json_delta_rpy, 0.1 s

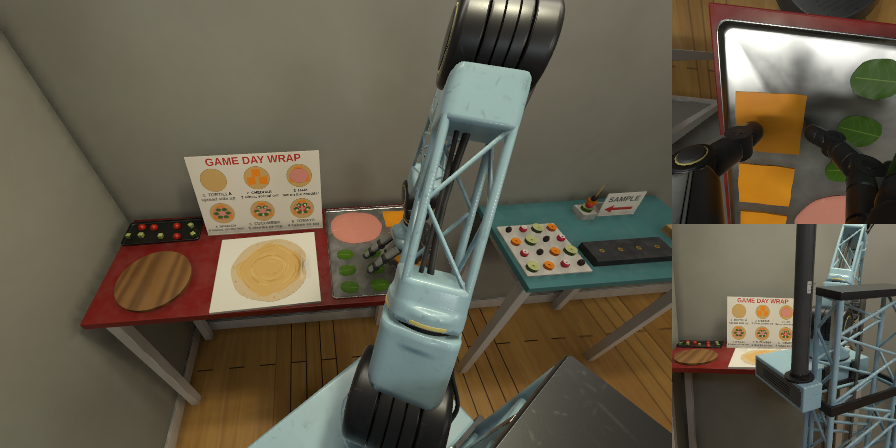R 374 -412 34, -2 -2 -100, 48 87 -3, 46, tips 0 -36 176, 30 125 157, 0 34 178, -30 124 157. Base. Camera 5 154 839, 56 -43 -71, -60 -80 0

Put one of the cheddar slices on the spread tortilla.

{"arm": {"position": {"x": -0.1, "y": 0.1, "z": -0.6}}}
